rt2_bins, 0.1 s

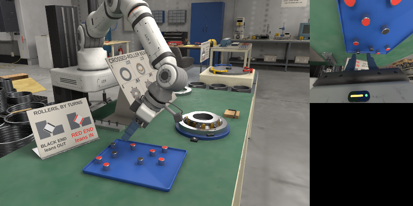R 558 -323 66, -54 -28 -80, 47 -88 -1, 32. Base. Camera 1012 -834 389, -54 78 -31, 83 56 -1

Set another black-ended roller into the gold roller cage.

0 126 117 127 125 135 126 181 128 128 128
